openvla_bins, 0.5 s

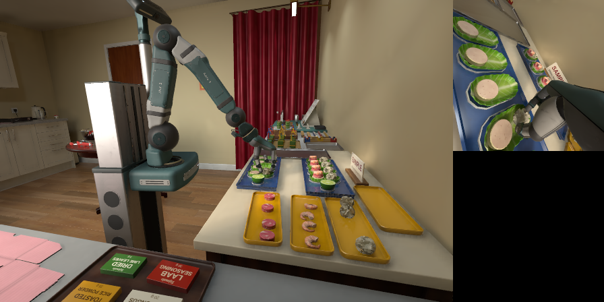R 157 70 876, 7 99 8, 98 -8 16, 15, tips 15 25 124, 15 68 125, 7 43 69. Base. Camera 314, -4 -97 -23

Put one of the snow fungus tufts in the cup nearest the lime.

128 127 128 128 128 128 54 128 122 129 128 134 129 128 128 128 128 128 128
